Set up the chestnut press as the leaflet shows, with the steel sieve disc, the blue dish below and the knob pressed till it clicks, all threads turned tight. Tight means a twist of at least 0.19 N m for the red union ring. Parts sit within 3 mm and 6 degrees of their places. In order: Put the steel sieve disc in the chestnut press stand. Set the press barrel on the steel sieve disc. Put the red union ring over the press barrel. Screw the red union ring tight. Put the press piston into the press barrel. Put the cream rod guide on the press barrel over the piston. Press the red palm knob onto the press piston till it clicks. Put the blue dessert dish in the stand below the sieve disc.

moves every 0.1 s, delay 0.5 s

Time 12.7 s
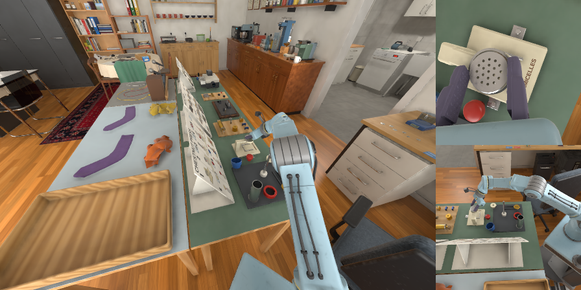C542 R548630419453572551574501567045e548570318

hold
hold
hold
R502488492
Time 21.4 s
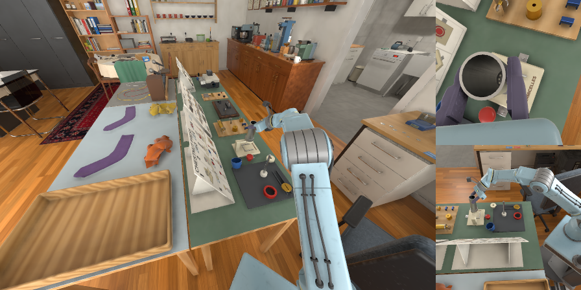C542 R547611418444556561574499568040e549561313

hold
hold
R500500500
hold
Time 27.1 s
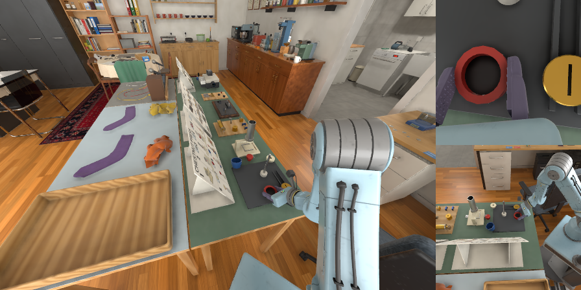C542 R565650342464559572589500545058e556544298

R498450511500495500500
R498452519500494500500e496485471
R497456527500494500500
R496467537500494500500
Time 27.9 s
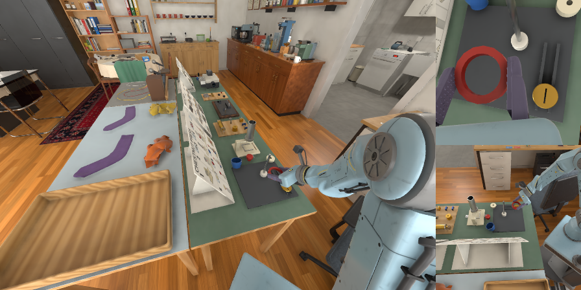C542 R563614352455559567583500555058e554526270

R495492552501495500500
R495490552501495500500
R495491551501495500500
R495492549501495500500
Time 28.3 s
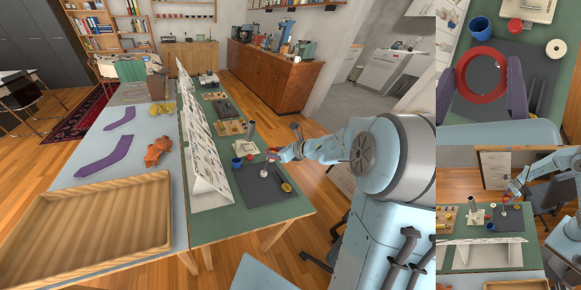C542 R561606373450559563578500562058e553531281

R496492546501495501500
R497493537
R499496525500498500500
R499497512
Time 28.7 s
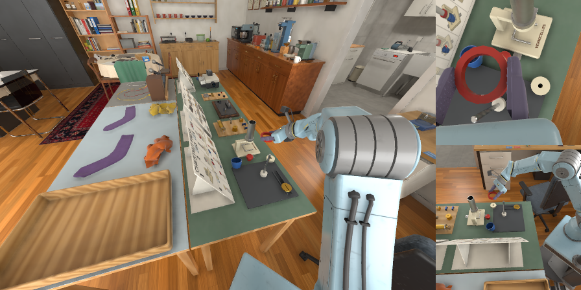C542 R559602392446559559574500567058e553543296

hold
hold
hold
R493501508
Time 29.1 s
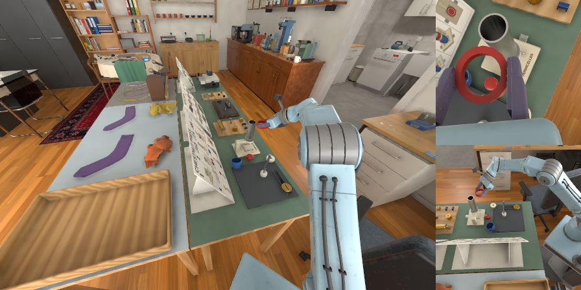C542 R557599410442559556570500572058e556555308

R485502515e492513510
R481505518e490516512
R482505516
R488507511
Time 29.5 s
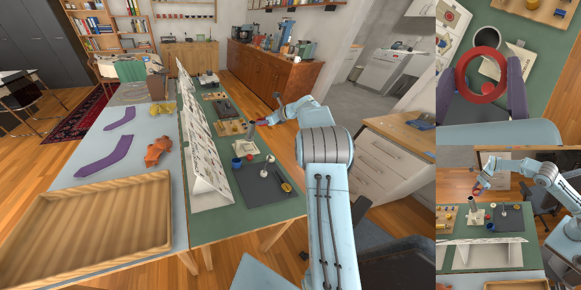C542 R557599412441559555569500572058e556556309

R493510506
R498510502
R500508501
R500507500
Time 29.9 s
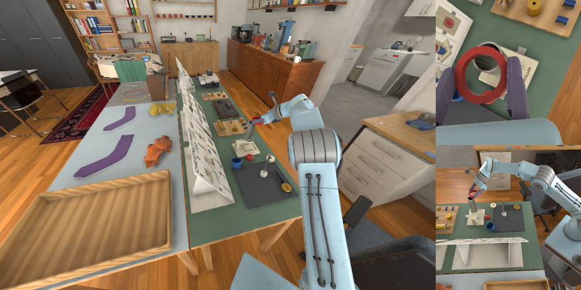C542 R551600418441559555569500573058e553562314

R500506500
R500504500
hold
hold
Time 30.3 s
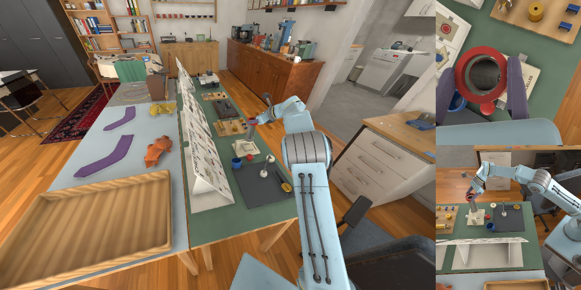C542 R548604420441559555569500573058e553564315

R501502501
R502501501
R501500501
R500501501
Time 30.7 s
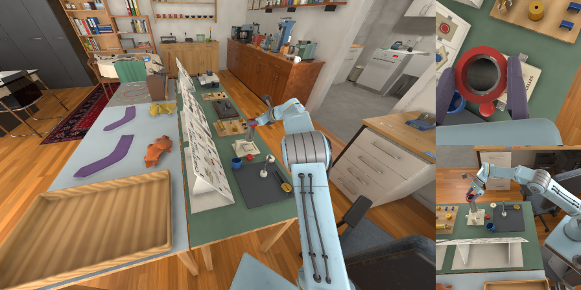C542 R548605420441558556569501572058e553564315

R498501501
R498501500
hold
R499501499
R500501499
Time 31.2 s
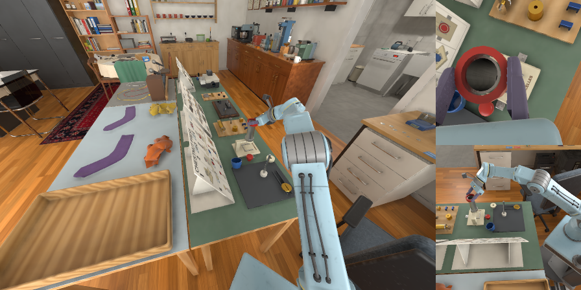C542 R549605421441559555569500572058e553565316

R500501499
R501501499
R502501500
R502501501
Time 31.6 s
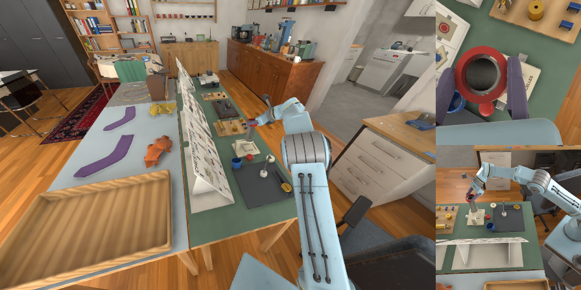C542 R548605420441559555569501573058e553564315

R501502502
R500502501
R499502500
R499503500
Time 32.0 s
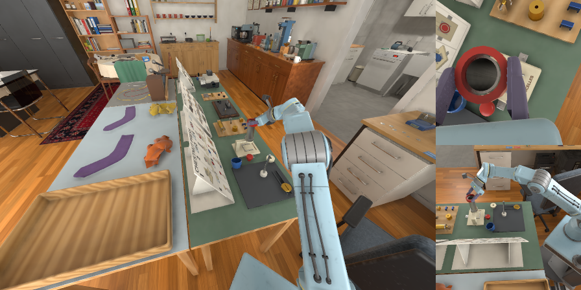C542 R548605420441559556569501572058e553564315

hold
R500504500
hold
hold
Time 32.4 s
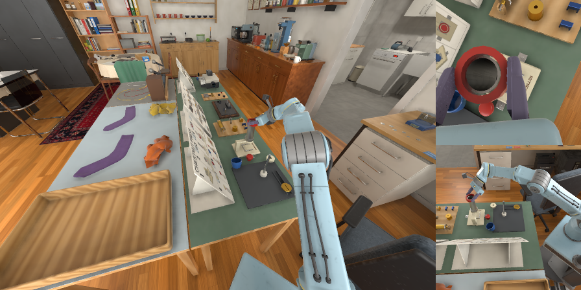C542 R548605420441559555569501572058e553564315

hold
R500495501
R501487500
R505485495
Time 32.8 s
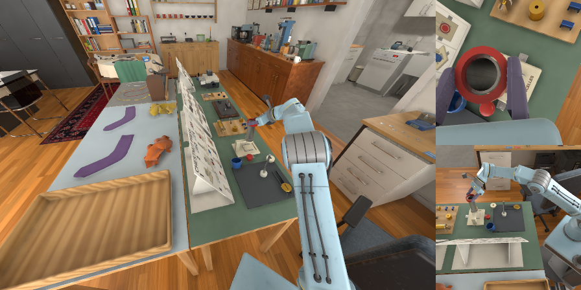C542 R548605420441558555569501572058e553564315

R511489490
R514495487
R513497486
R513498487
R512498489
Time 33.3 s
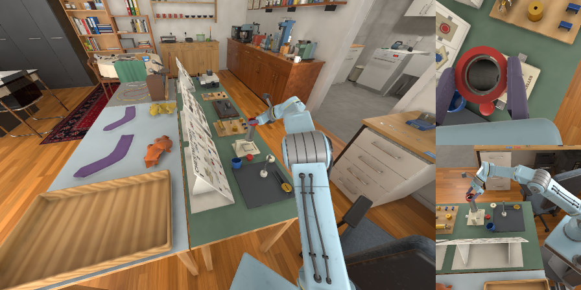C542 R549602420441559555569500573058e553563314

R507499494
hold
R500500500
hold
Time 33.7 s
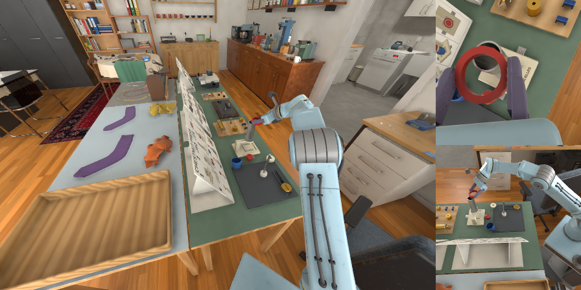C542 R554600414442559556569500572058e555557310

R499500501
R491501509
R482503517
R479506520
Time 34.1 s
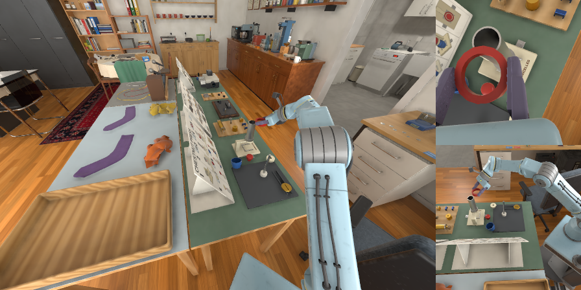C542 R557599412441559555569500572058e556556309

R483507517
R491509509
R497512503
R500510500
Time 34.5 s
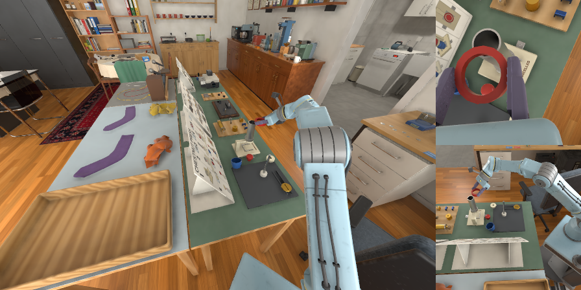C542 R554600415441559555569500573058e555559312

R500508500
R500504500
R500504500
Re496501501
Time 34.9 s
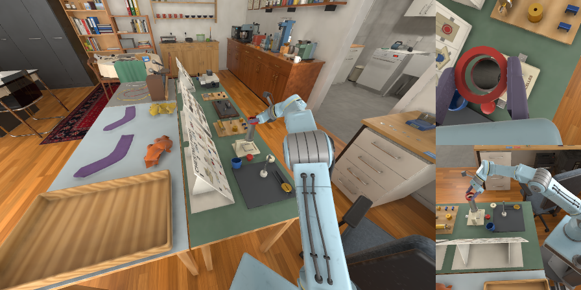C542 R548603420442559555569500572058e553564315

hold
hold
R502502501
R502501501
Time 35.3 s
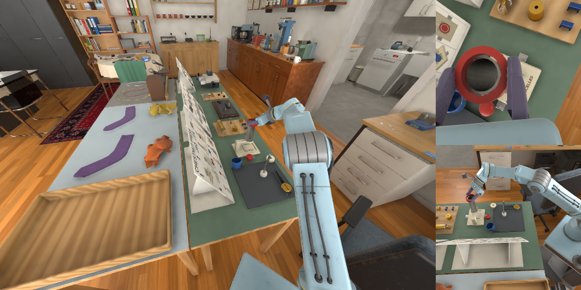C542 R548605420441559555569501572058e554564315

R501500501
R500501501
R499501501
R498501500
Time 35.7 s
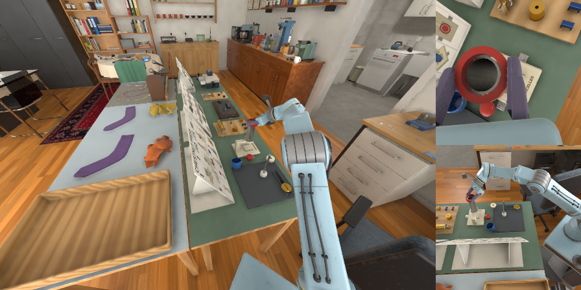C542 R548605420441559555569501572058e553565316

hold
R499501499501500500500
R500501499
R501501499
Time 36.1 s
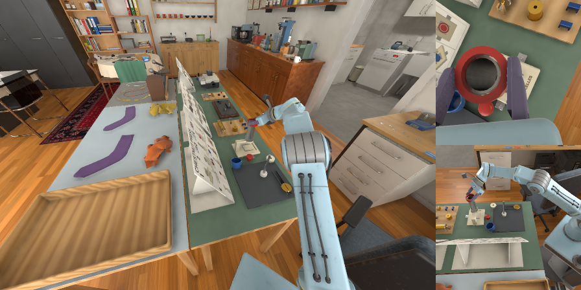C542 R548605421441559555569500573058e553565316

hold
R502501500
R502502501
hold
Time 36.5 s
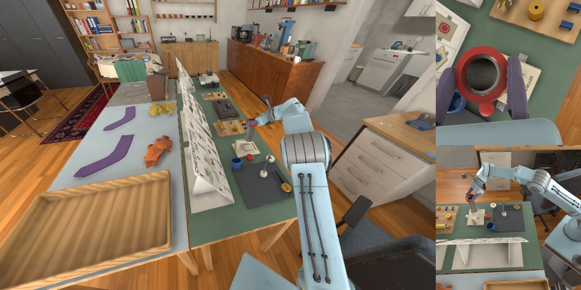C542 R548605420441559556569500573058e553564315

R500502501
R499502501
R499503500
R499504500
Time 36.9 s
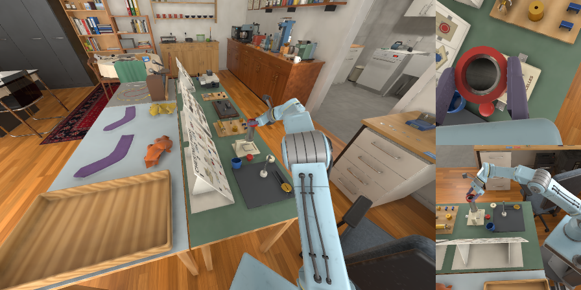C542 R549605420441558556569500572058e553564315

hold
hold
R500495501
R501487500
R505484495
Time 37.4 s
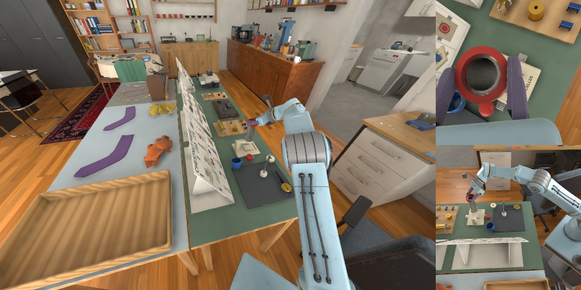C542 R548605420441558556569501572058e553564315

R511490490
R514495488
R514497486
R513498487
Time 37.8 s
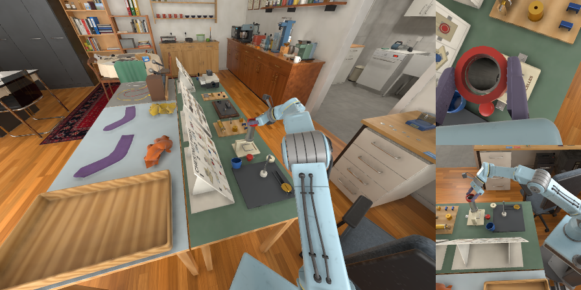C542 R548603420441559556569500573058e553564315

R512498489
R507499493
hold
hold
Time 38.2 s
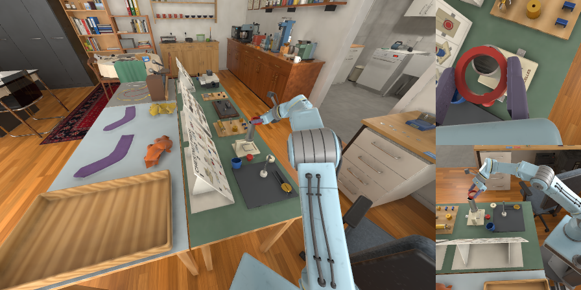C542 R554600415441559556569500573058e555558311

hold
R490501509
R481503518
R478506520
